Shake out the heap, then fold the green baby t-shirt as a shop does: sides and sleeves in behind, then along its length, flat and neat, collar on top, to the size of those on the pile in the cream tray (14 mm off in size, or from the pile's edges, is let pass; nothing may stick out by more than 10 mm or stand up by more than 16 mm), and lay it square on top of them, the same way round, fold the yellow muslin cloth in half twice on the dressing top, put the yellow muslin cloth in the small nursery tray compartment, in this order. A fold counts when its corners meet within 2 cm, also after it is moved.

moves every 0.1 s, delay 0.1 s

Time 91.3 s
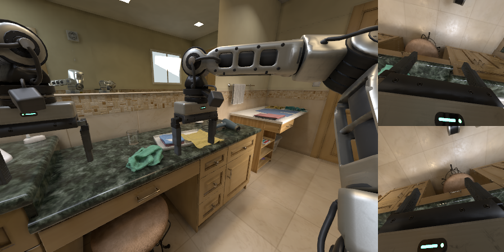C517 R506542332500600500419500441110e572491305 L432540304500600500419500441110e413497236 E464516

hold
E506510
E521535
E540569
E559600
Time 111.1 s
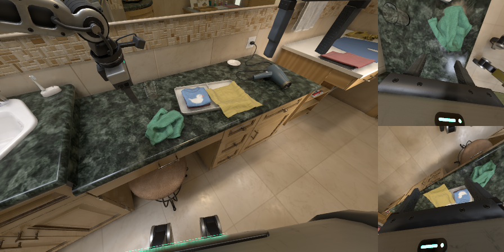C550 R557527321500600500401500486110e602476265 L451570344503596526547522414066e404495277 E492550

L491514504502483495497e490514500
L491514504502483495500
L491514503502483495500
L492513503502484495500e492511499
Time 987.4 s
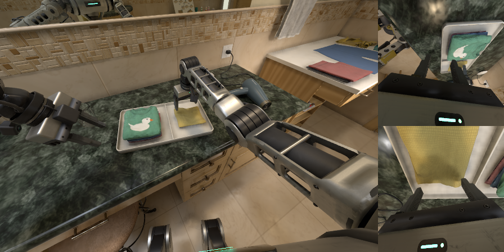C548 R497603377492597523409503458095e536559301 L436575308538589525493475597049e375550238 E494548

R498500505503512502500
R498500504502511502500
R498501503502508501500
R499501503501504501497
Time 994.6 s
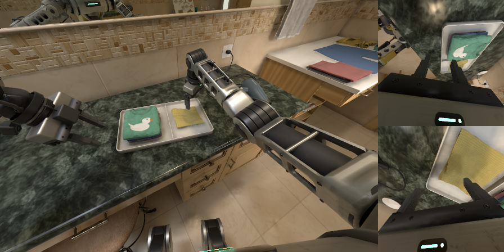C548 R509598379502597525447522418106e543557304 L436575308538589525493475597049e375550238 E494548

R509499501500482493497
R509499501500483494500
R509498501500483494500
R508499500499483494500
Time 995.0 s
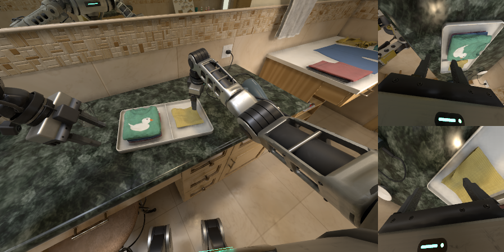C548 R513597380505596526472526408103e546558304 L436575308538589525493475597049e375550238 E494548

R508499500499484493500
R508499501500485494500
R507499501500485494500
R507500500499486495500
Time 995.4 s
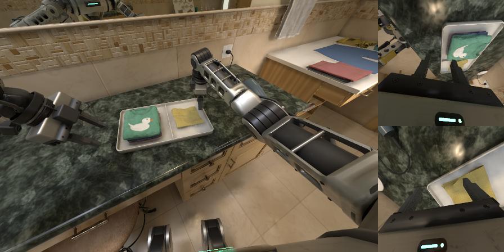C548 R516597380507596527498527404103e549558304 L436575308538589525493475597049e375550238 E494548

R507499500499487495497
R506499501499488495500
R504499501499490496500
R504499500499491497500
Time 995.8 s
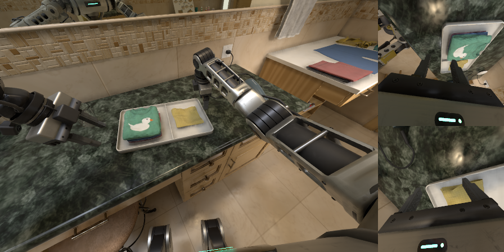C548 R519596380510596527518525405100e551557305 L436575308538589525493475597049e375550238 E494548

R504499500500493497500
R503500500500496498500
hold
hold
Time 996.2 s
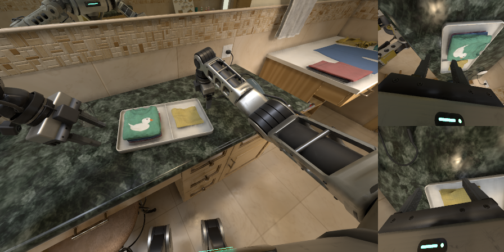C548 R520596380511596528527524407100e552557305 L436575308538589525493475597049e375550238 E494548

hold
hold
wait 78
R501495496e507499501 L500498498500500500507
R503489491500500500503 L499497496500500500516
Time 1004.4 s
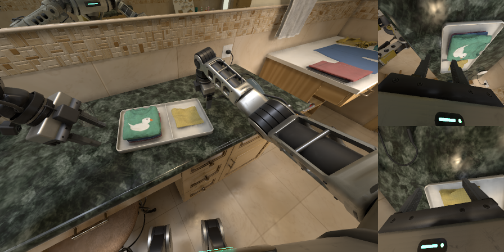C548 R520596379511596528527524407100e553557305 L436575307538589525493475597056e375550238 E494548

R504484488 L499496493
R504483486500500500505 L500495492500500500510
R505481484 L499494492
R506479483 L499493492500500500511
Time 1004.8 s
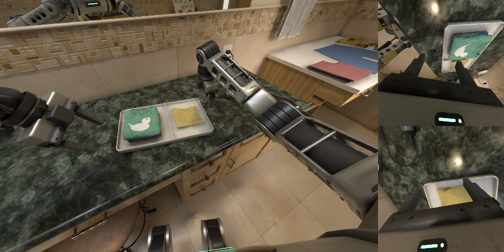C548 R522588374511595528527525407105e559558304 L435573304538589526493475597075e374547235 E494548

R506478483 L499493491
R506478482499500500503 L499494491500500500510
R506478482 L498494491
R505479483e511495501 L499494491500500500509
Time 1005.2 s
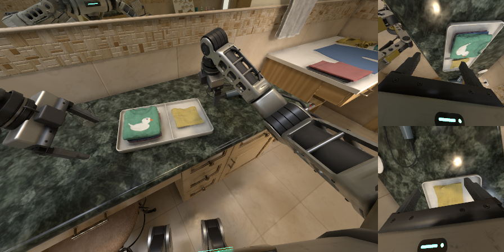C548 R525578366511596528527524407108e563559304 L435570301538589526493475597096e372543231 E494548

R505480485e514490502 L499494492
R505482487500500500500e518484503 L499495493500500500505
R504485489e518483503 L499496494
R503489491e515486502 L499497495
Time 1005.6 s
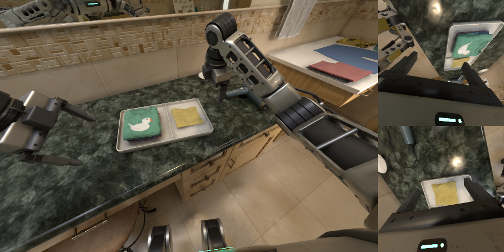C548 R527571360511595528527524407108e570553305 L434568298538589526493475597110e371538228 E494548

R501494494e508490502
L500499499
R500500500
hold
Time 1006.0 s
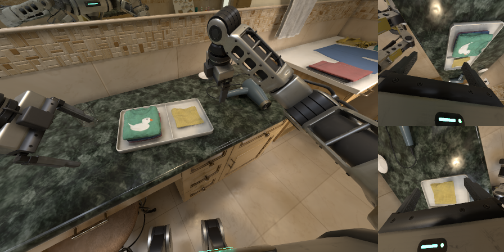C548 R527569359511595528527524407108e572551305 L434567297538589526493475597110e371536227 E494548

hold
hold
L499500500
hold
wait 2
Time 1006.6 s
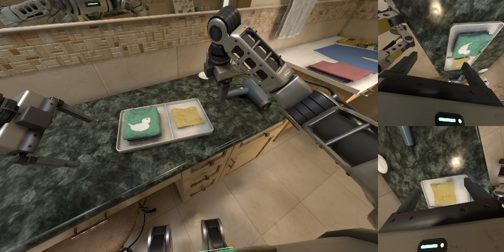C548 R527569359511596528527524407108e572551305 L434567297538589526493475597110e371536226 E494548

hold
hold
hold
hold
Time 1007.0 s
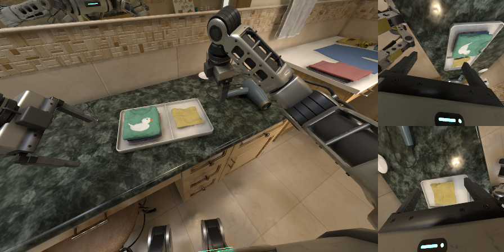C548 R527569359511596528527524407108e572551305 L434567297538589526493475597110e371536226 E494548

hold
hold
hold
hold
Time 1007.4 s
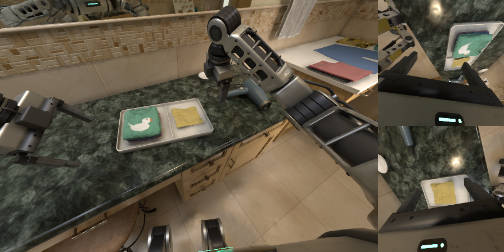C548 R527569359511596528527524407108e572551305 L434567297538589526493475597110e371536226 E494548

done
